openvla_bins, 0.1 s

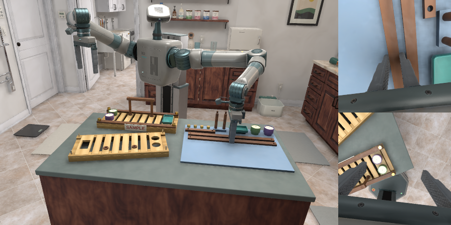R -428 -230 1285, -2 91 41, -78 -27 57, 128. L 312 134 1226, -2 91 41, 12 -40 91, 23. Base. Camera 636, 2 -91 -40

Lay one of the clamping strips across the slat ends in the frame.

128 128 128 128 128 128 255 126 123 125 128 128 128 1 128 128 128
